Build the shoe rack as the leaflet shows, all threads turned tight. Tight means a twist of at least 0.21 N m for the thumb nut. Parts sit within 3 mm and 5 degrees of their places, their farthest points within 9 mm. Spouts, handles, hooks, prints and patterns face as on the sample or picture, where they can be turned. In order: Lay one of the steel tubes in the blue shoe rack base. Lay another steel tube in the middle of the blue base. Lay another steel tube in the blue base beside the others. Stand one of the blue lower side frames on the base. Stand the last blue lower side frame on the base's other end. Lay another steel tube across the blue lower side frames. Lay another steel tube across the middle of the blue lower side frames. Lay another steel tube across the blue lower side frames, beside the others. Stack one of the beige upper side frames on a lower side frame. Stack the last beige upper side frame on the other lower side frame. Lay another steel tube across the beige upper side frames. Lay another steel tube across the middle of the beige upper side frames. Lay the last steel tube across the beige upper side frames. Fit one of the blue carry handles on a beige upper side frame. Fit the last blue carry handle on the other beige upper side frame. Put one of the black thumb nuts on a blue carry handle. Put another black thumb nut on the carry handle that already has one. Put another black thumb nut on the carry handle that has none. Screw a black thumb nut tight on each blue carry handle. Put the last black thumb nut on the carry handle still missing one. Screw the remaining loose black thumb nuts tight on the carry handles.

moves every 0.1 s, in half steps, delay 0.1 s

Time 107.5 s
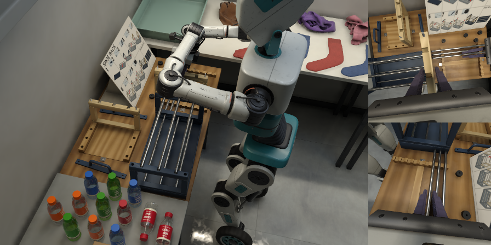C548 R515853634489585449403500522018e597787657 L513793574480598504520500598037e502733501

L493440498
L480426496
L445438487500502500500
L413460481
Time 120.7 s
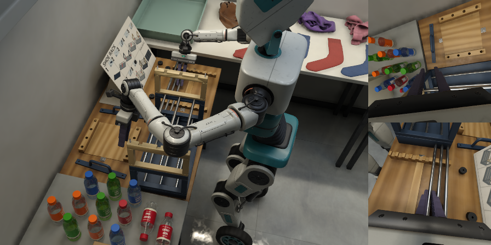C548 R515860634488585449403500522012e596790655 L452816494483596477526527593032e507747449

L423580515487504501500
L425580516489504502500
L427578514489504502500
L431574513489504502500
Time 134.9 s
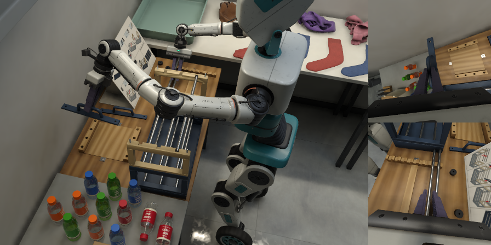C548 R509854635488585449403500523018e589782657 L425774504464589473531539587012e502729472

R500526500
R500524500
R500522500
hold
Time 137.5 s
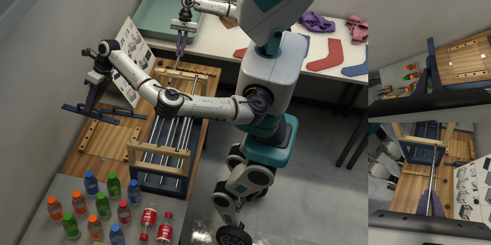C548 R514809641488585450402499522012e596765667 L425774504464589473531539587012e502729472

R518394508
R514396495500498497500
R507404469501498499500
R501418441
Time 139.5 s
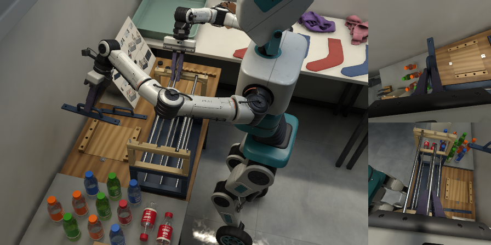C548 R507777546491587451402500519012e554752634 L425774504464589472530539587012e502729472

R486498394
R489498400
R490502420
R493512444500500500500
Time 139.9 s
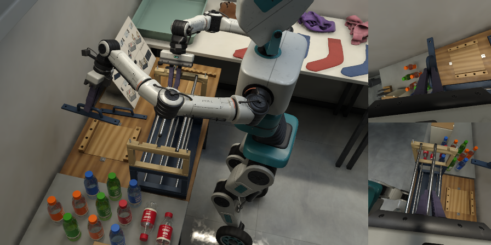C548 R505778525491587451402500520012e547748617 L425774504464589473531539587012e502729472

R496520471
R499524490
R500516500
hold
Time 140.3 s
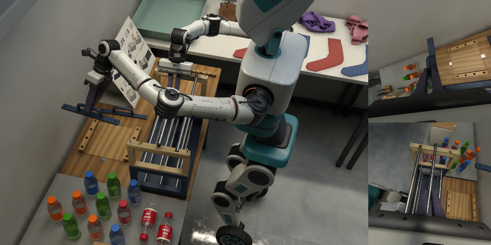C548 R504782521491587451402500520012e546750615 L425774504464589473531539587012e502729472

hold
hold
R500510500501498501500
R500520500
R500522500
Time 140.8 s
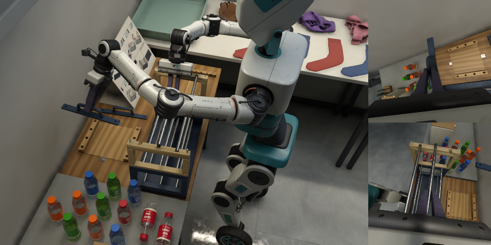C548 R504783521490587452402500519012e546751615 L425774504464589473531539587012e502729471

R500520500
R499514496
R500510494497498500500
R500510497496500501500
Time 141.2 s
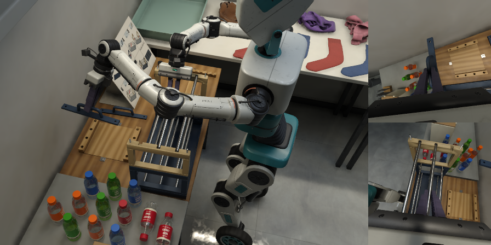C548 R504787521490587451402500519012e547753615 L425774504464589473531539587012e502729471

R500512500496500501500
R500508500
hold
hold
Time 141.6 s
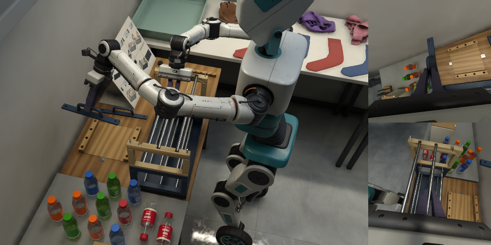C548 R504789520490585448402500519012e547755617 L425774504464589473531539587012e502729471

R500504500501500499510
R500504500501500499506
hold
hold
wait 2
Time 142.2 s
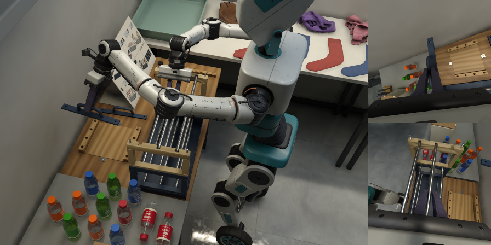C548 R504789520490585449402500519018e547756616 L425774504464589473531539587012e502729471

R500490500
R500474500
R501462516
R501458540
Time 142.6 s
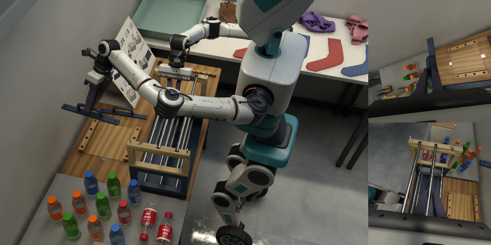C548 R504786521490585449402500519018e547753617 L425774504464589473531539587012e502729472

R499464568
R498474591
R498480603500500500500
R498480606
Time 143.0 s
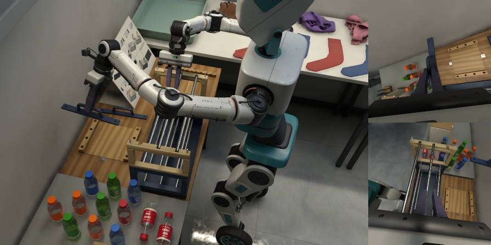C548 R504778540489585449402499519018e552751630 L425774504464589473531539587012e502729471

R498482606
R498484606
R500488605
R498496606
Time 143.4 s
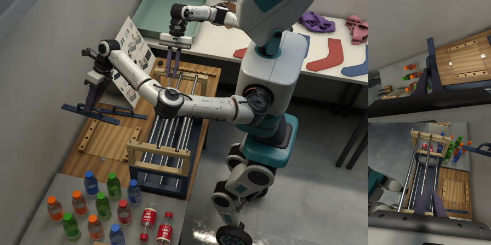C548 R503774563489585449402499519018e560752643 L425774504464589473531539587012e502729471

R497512602501502499500
R497536596
R497556586
R497574575500500500500
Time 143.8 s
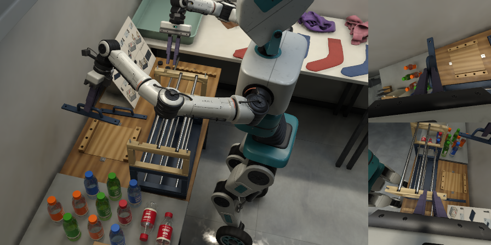C548 R503779582489585449402500520018e569756652 L425774504464589473531539587012e502729471

R499582568
R499584568
R498582566
R498582566
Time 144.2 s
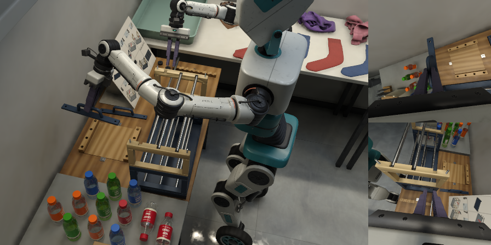C548 R502797598489585449402500520018e577764657 L425774504464589473531539587012e502729471

R499584568500502500500
R499584568
R499584568503502500500
R496582568
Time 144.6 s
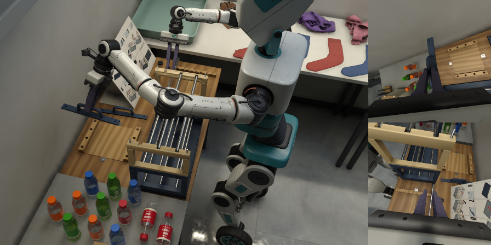C548 R502815612489585448402500521018e583771659 L425774504464589473531539587012e502729471

R498582566
R498582566
R498582566
R499580565
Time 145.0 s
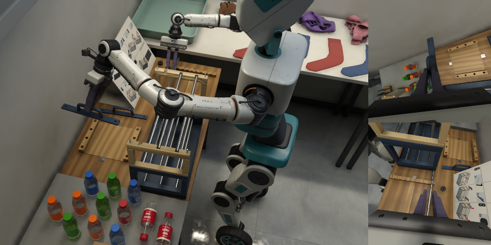C548 R502834627489585449402500521018e584775658 L425774504464589473531539587012e502729471

R498570552
R498560534
R499546517
R500536506
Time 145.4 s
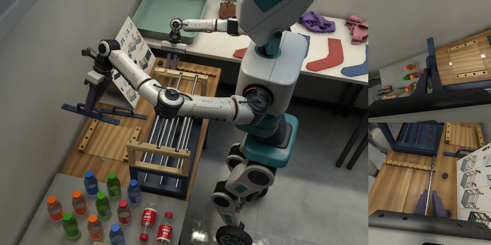C548 R501848637489585449402500521018e581779654 L425774504464589473531539587012e502729471

R499522501500502500500
R500510500
hold
hold
